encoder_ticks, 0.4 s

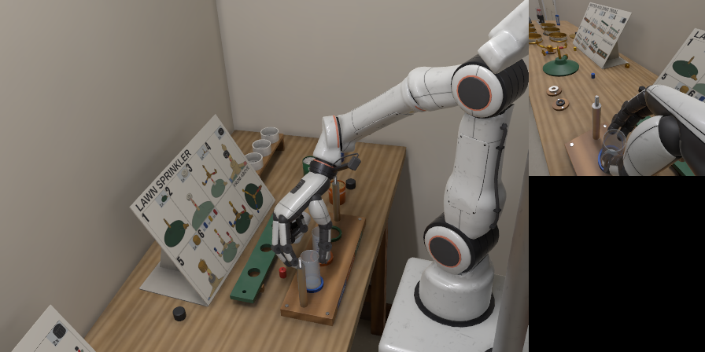R joints 23 -9 139 28 77 -103, 373 61 101, -30 33 -90, 77 64 -1, 34, tips 21 38 177, 33 94 178, 9 94 178, -14 61 80, -31 60 72. Torso joints 431. Base. Camera -20 1006 1046, 37 -73 -57, -91 -39 -9
2308,1941,3625,2365,2922,876,34,21,38,177,33,94,178,9,94,178,-14,61,80,-31,60,72,431,0,0,2048

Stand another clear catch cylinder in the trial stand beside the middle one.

2309,1947,3628,2370,2915,870,26,22,42,176,33,92,178,9,91,178,-14,61,79,-31,60,73,431,0,0,2048
